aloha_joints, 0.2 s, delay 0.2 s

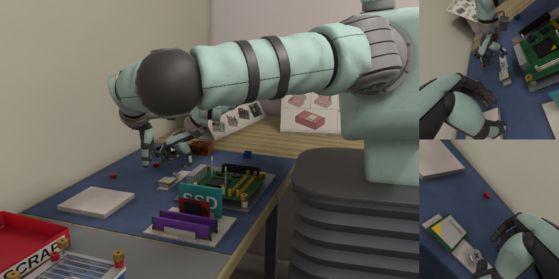R joints 60 44 -70 105 54 -91 111, 514 -120 36, 1 0 -100, 100 -9 1, 20, tips 14 16 90, 14 61 91, 5 36 62. L joints 76 58 -74 101 107 -52 -2, 497 100 130, 0 0 -100, -35 94 0, 28, tips 13 -19 105, 20 -60 106, 6 -59 105. Torso joints 256. Base. Camera 82 979 449, 28 -92 -27, -96 -29 0
[1.324, 1.020, -1.291, 1.770, 1.873, -0.902, -0.028, 0.35, 0.013, -0.019, 0.105, 0.020, -0.060, 0.106, 0.006, -0.059, 0.105, 1.047, 0.772, -1.216, 1.836, 0.947, -1.595, 1.933, 0.24, 0.014, 0.016, 0.090, 0.014, 0.061, 0.091, 0.005, 0.036, 0.062, 0.256, 0.000, 0.000, 0.000]

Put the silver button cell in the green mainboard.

[1.324, 1.020, -1.291, 1.770, 1.873, -0.902, -0.028, 0.35, 0.013, -0.018, 0.105, 0.020, -0.060, 0.106, 0.006, -0.059, 0.105, 1.016, 0.750, -1.231, 1.792, 0.888, -1.547, 1.918, 0.23, 0.014, 0.018, 0.090, 0.014, 0.060, 0.091, 0.005, 0.037, 0.063, 0.256, 0.000, 0.000, 0.000]
